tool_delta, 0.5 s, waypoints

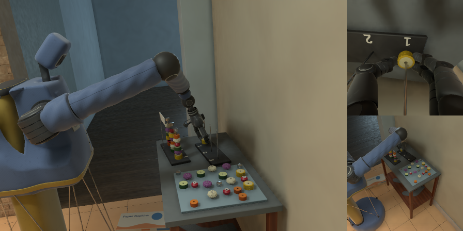R 125 679 1594, 31 95 6, -24 1 97, 34, tips 0 -29 176, 15 28 177, -15 28 178. Base. Camera 736, -3 31 95, 100 9 0

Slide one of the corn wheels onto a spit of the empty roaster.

R504499514500499500505t500497500i500503500m500503500 B500500500
